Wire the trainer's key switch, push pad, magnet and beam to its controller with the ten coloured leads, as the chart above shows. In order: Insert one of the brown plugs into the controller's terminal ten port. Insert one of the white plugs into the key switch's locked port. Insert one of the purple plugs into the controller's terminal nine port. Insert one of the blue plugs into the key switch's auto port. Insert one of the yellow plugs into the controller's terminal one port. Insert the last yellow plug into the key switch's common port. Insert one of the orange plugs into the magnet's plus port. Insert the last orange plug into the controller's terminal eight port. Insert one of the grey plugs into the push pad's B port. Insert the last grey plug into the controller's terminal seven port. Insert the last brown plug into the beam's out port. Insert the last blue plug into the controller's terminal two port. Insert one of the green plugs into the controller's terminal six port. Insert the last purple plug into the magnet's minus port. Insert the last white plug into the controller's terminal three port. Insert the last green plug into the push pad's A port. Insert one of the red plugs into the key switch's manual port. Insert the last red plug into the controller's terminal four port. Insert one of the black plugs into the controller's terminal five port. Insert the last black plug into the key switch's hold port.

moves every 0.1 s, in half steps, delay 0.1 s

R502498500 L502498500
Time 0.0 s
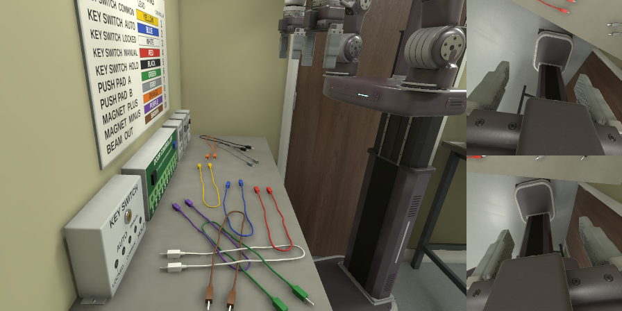C521 R548502508500600500474500596094e603412534 L551505433499600500474500597094e611415442

R497514504499498504500 L505512497499502504500
R492538509496492511500 L510534492496506511500
R485562514494490519500 L514556488494508519500
R483574517494494523500 L517570485494506523500
R480580519491498525500 L518576481495504526500
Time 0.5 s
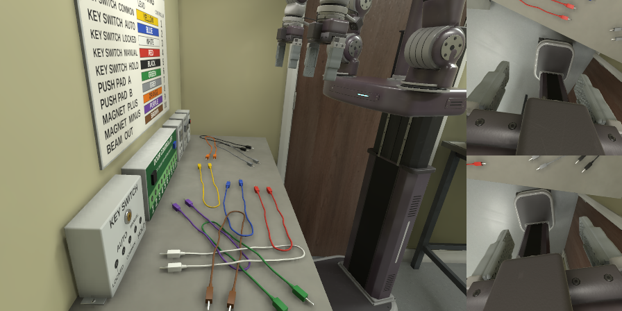C521 R545512510491600497469500595094e602413533 L553514431490599498478500598094e612415442

R478582520491500527500 L518578481495502528500
R478580518491502527500 L518574481493498527500
R481574517493506525500 L515568483493494525500
R480574519493510525500 L517570483494492523500
R480576521493510525500 L518572481493492525500
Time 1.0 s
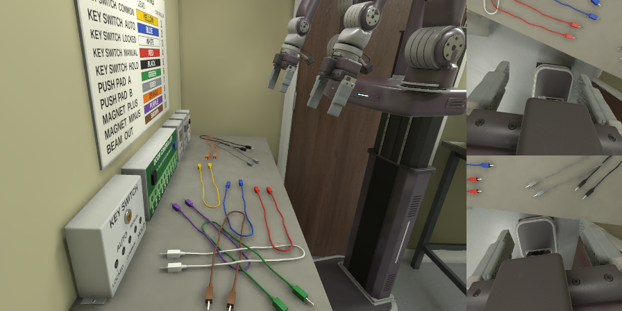C521 R539535515468594490472501596094e586419529 L557536426467594492476500597094e605420438

R479576525495510526500 L518572481493492525500
R482568519496508524500 L515562484494492521500
R487550514494506519500 L514546488495494517500
R497524508 L509522494
R501506504
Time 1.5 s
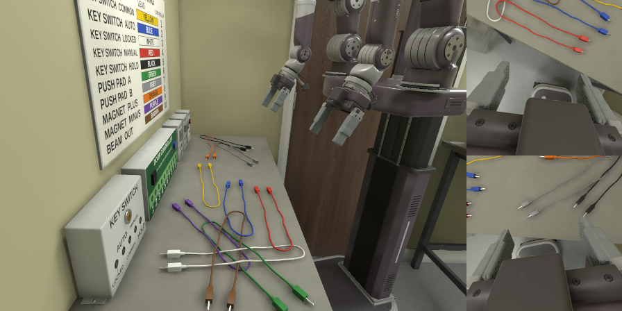C521 R534550519452587489478501598094e570432527 L560551422452587486471500596094e592432432

hold
hold
L502500500
hold
B503503498
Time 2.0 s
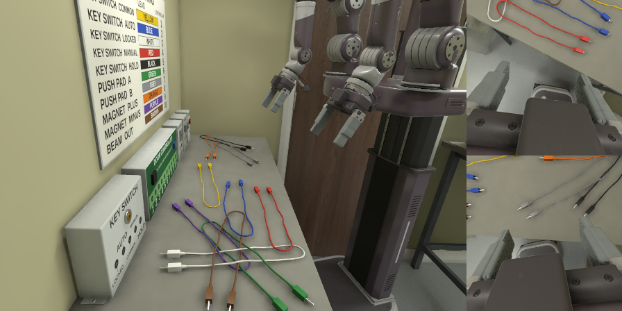C521 R534551519451587489478500598094e569432527 L560551422452587485471500596094e592432432

B508510495
B515518490
B523526485
B530533481
B535539478
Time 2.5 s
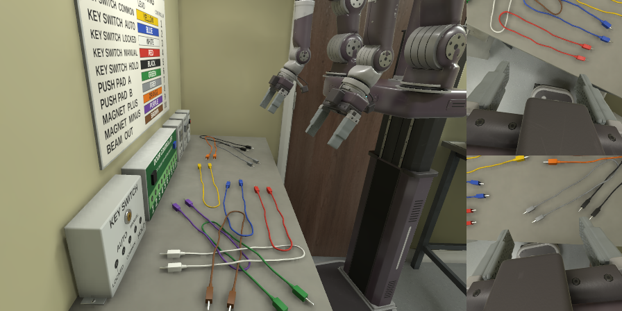C521 R530550511451586490482501598094e565432517 L551550413451586487475500597094e584432421

B540544475
B543548473
B545551472
B546552471
B546551471
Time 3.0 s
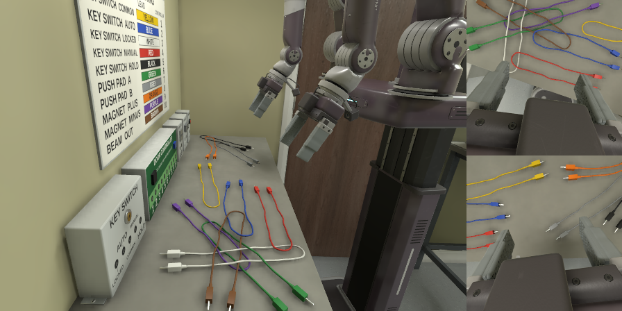C521 R517551493450587495491501600094e554432499 L530551394451587492483500599094e566432402

B545549472
B543547473
B539543475
B534538479
B527531483
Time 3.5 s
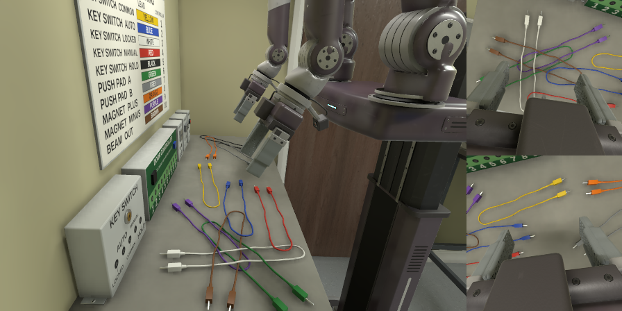C521 R501551475450587500501500600094e539432477 L504551375450587497493500600094e540432379

B521524487
B514516491
Re516502495 Le514502501
Le522504500
hold
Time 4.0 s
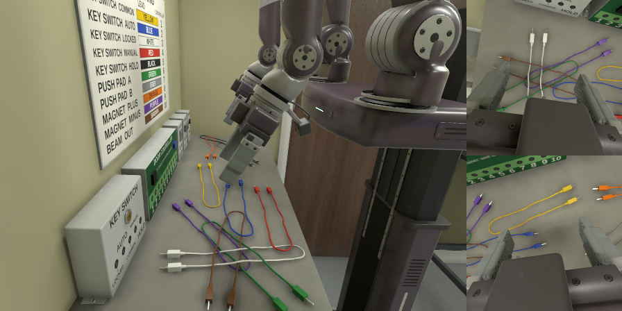C521 R495551469450587502504500600094e532432468 L494551369450587498496500600094e530432370

hold
hold
hold
hold
hold
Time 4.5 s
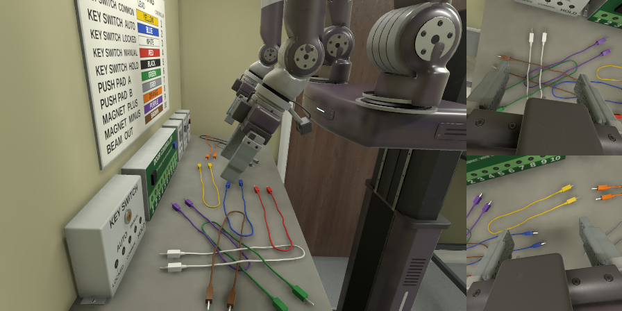C521 R495551470450587502504500600094e533432468 L495551369450587498496500600094e532432371

hold
R501506468500488502491 L492490477500500498485
R496512428500474502478 L480482445500498496463
R494518394500462502500 L487478415502498494500
R492522374500454502487 L504480395501496492482
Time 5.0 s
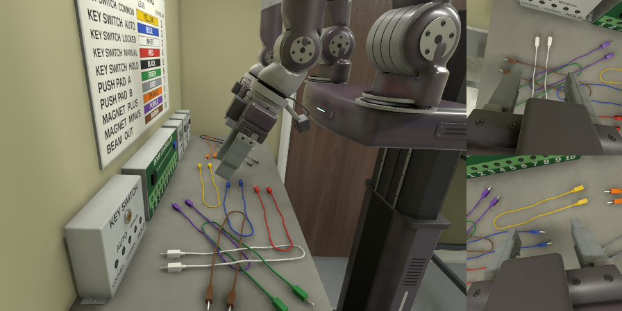C521 R494553457450586494488500599072e531435461 L492548360452588498496500600057e534430363

R493526364498450502500 L534484391499496492500
R495524366496450502489 L558490401500496494493
R498524368496450502500 L579498413500496494500
R500524368496450502491 L590502423500496494496
R498524368496448502500 L597506432500498494500
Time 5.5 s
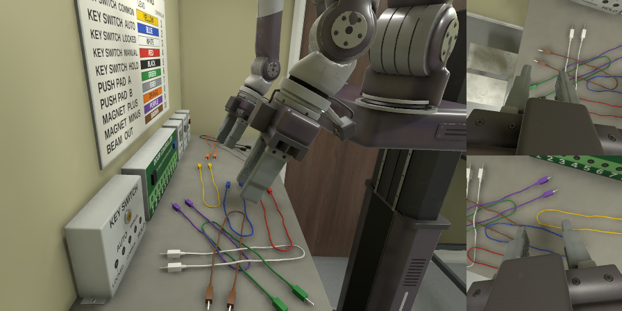C521 R492559425454585475451500587039e528441446 L505546336457590498493500600032e541427349

R498524368496448502493 L601510438500498494500
R498524368494450502500 L604512444
R500524368494450500500 L606512448500498496500
R500524370494450500500 L599512456500498496500
R500526370496448500500 L588512465500498496497
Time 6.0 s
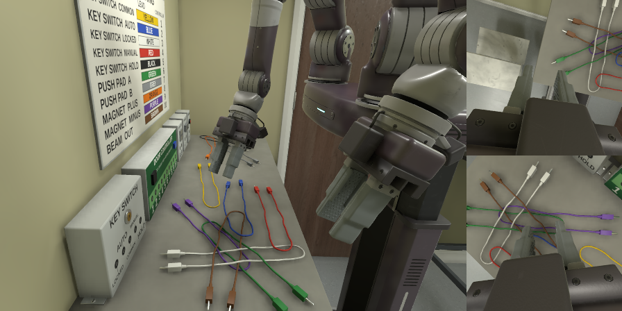C521 R491566390469584456418500558032e525451430 L532549319461592497492499600032e557428333

R500528374496450500500 L553506482500498496497
R498530376494452500497
R499542382494452500497
R497554390496456500500e487550465 L498500504e499504512
R500562422496468500500e487590461 Le501504508
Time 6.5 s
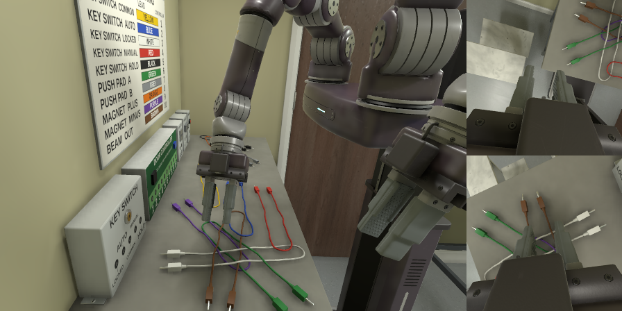C521 R489577354492583444401500514029e519471412 L541551315463593497491500600029e565429329

R502562450496480500500
R502538478498490500500
hold
hold
R500498502
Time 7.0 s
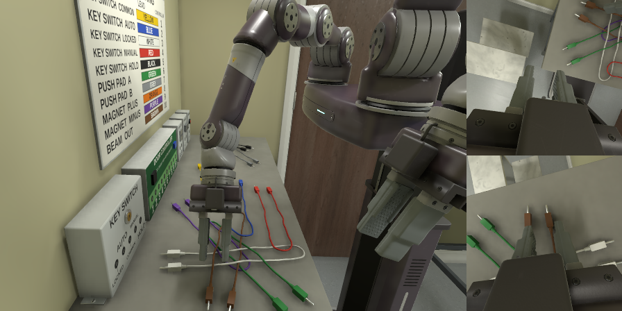C521 R490586348498582443400501505029e518482409 L541551315463593497491500600029e565429329

hold
hold
L502498502
L502496504
hold
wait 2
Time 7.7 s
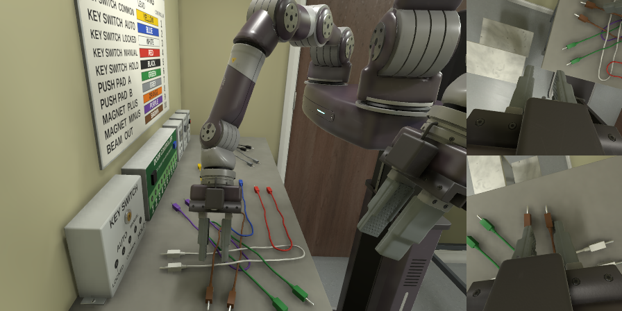C521 R489586347498582443400500505029e518482409 L541550315463593497491500600029e565429330

R497514484498496500500
R492532469498494502500
R492542473500494502500
R497540484500496500500
R500532494
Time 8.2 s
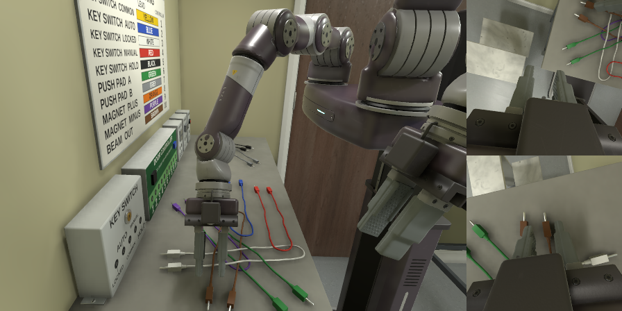C521 R488593342499582443400500501029e518494408 L541550315463593497491500600029e565429330

R502524498
R502516500
R502512502
R500508502
R500506502
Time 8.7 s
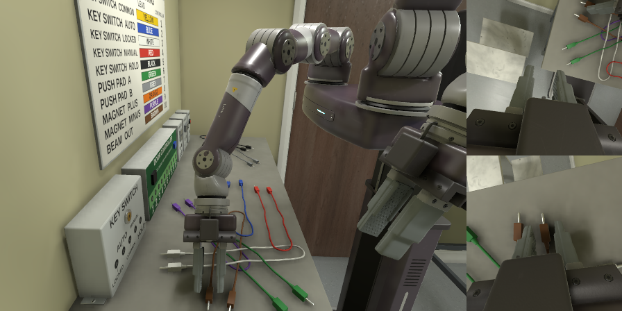C521 R488599342500582443400500501029e518499408 L541550315463593497491500600029e565429330

R500504502
R502504502
R502502502
R502504502
R502504502
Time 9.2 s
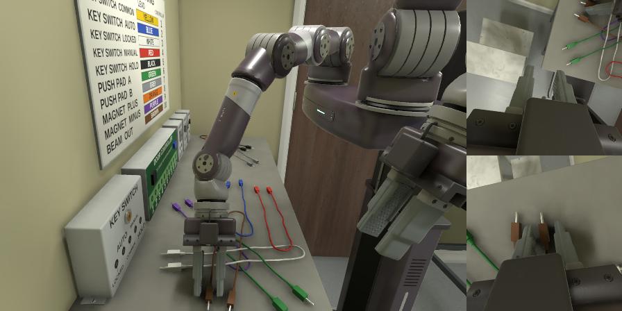C521 R488600341500582443400500501029e518501408 L541550315463593497491500600029e565429330

R502504502
R502506502
R502508502
hold
hold
R503502508
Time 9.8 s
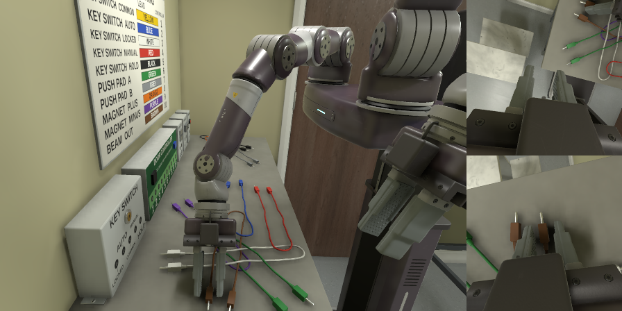C521 R488601341499582442400500501029e518501408 L542550315463593497491500600029e565429329

R503496514500500500471
R503494514
hold
hold
hold
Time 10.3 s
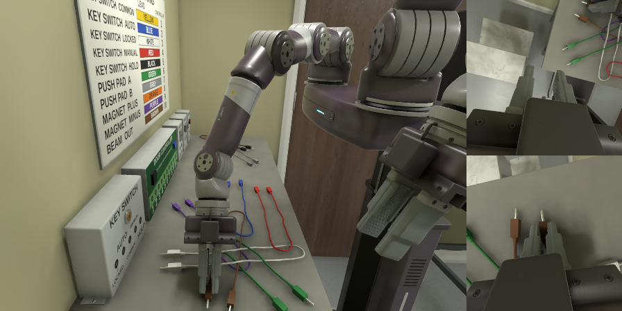C521 R488600343499582442400499501011e518499408 L541550315463593497491500600029e565429330

hold
hold
hold
hold
R501470514500504500500
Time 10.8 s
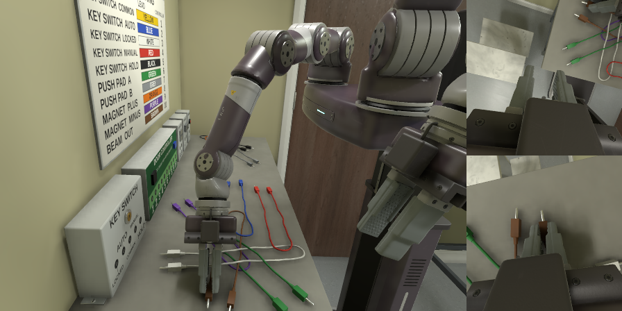C521 R488600343499582443400500501011e518499408 L541550315463593497491500600029e565429330

R498440528498508500500
R494426557498518500500
R493434585500526498500
R492446605502532500500
R491458613502536500500
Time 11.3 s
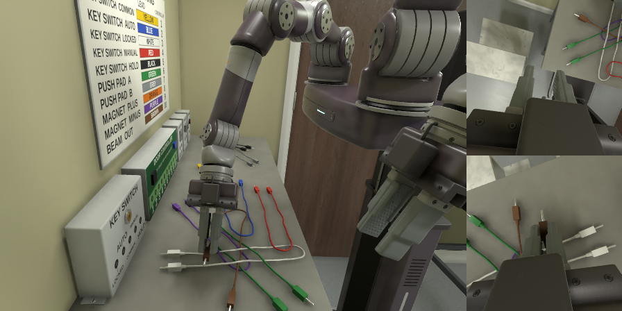C521 R486585359488581443402500519011e516477414 L541550315463593497491499600029e565429330

R489468615500538500500
R489474617500538500500
R489478617502538500500
R487480619502538500500
R487482619502538500500
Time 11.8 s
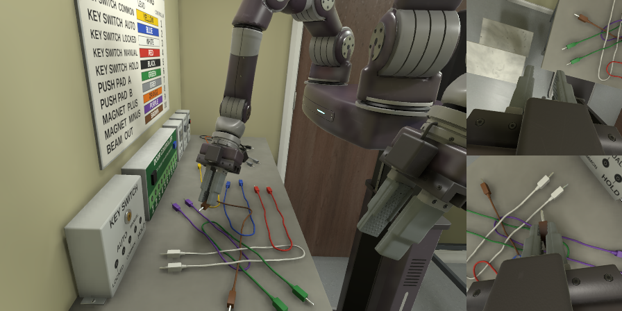C521 R483578386472581448412500548011e515467425 L541550315463593497491500600029e565429329

R487484621500538500500
R487486621500538502500
R487488621502540502500
R489490621502540500500
R489492621500540500500
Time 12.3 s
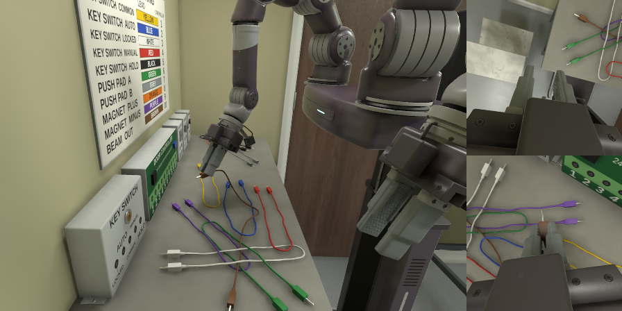C521 R480575421455581462436500577011e512460445 L541550315463593497491500600029e565429329

R490492623500540502500
R490494625502540502500
R490496625502540500500
R490500623502540500500
R486500624502540500500
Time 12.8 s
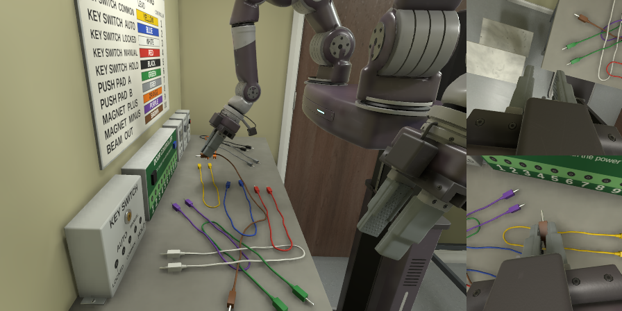C521 R477574450445581478463501593011e510459460 L541550315463593497491500600029e565429329

R479500622502540502500
R469502619500538502500
R460504609500536500500
R452508582502526500500
R450508552502516500500
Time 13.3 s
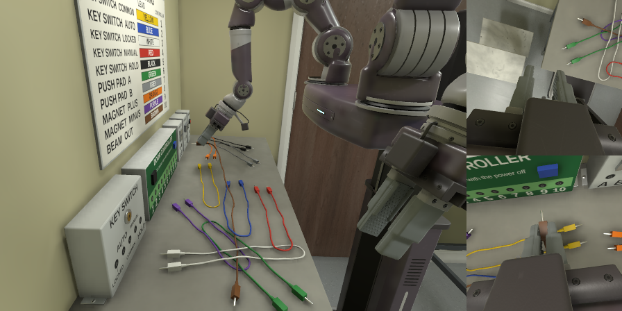C521 R468575481440580497496501600011e509460481 L541550316463593497491500600029e565429329

R466504525502508500500
hold
hold
hold
hold
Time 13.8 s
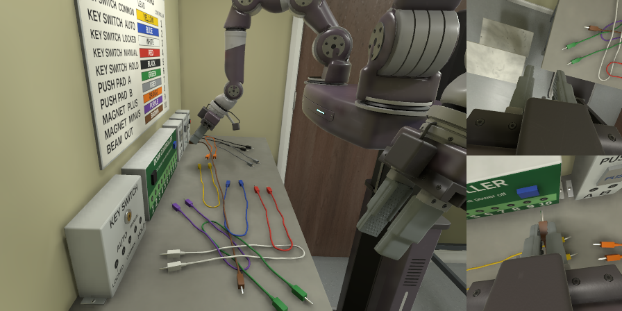C521 R464575484440580500499500600011e508461481 L541550315463593497491500600029e565429329

hold
hold
R498522502
R494546502
R488556503
R484550503
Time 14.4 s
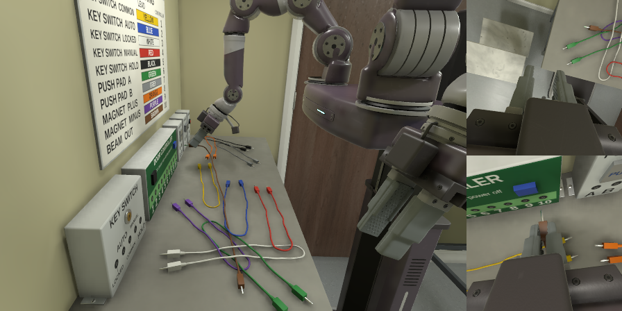C521 R463580484441580500499500600011e506466482 L542550315463593497491500600029e565429329

R478538504
R476524502500500500500
R478512502
R480506502
R482500501
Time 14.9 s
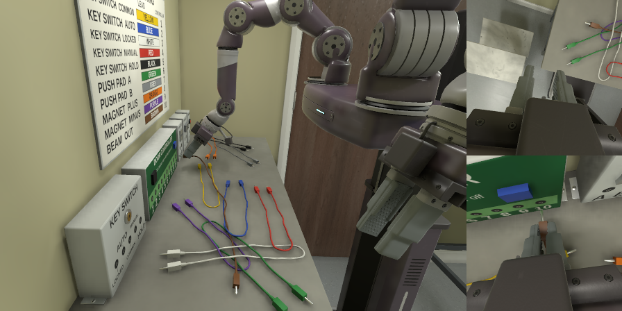C521 R457590484441581500499500600011e502476482 L541550315463593497491500600029e565429329

R482498501
R490498501
hold
hold
hold
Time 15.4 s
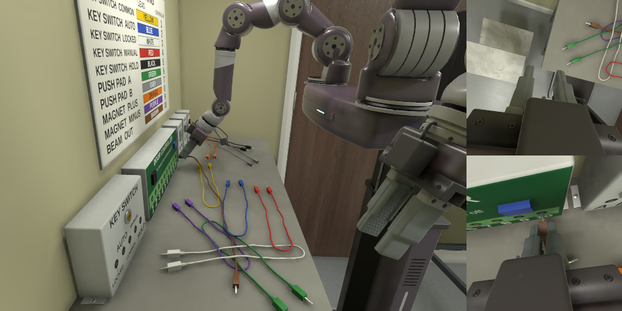C521 R454590484441581500499500600011e502476481 L541550315463593497491500600029e565429329

R496496500
R492498501
R486498501
R482498499
R482498499
R484498501
